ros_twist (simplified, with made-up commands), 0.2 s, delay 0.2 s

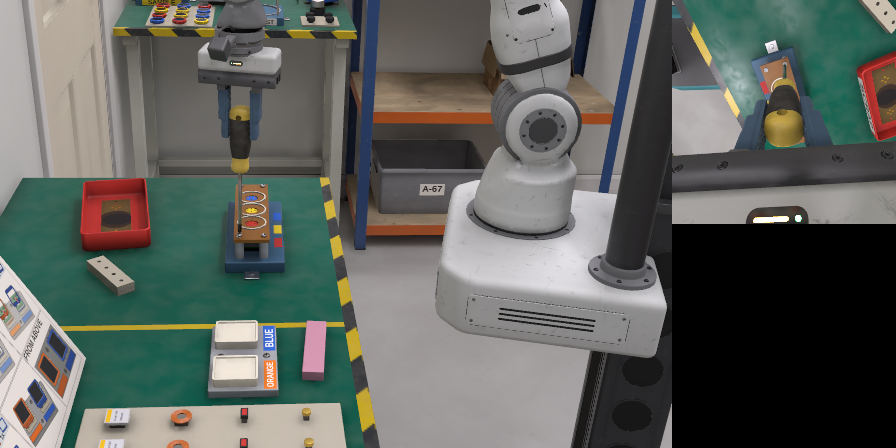R 482 78 233, 1 0 -100, 100 6 1, 31. Base. Camera 135 1241 691, 15 -88 -45, -98 -19 4

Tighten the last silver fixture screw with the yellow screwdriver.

twist: {linear: {x: 0.005, y: 0.002, z: 0.004}, angular: {x: -0.01, y: -0.01, z: 2.18}}
gripper: {position: 0.000}
cmd_vel: {linear: {x: 0.000, y: 0.000}, angular: {z: 0.00}}
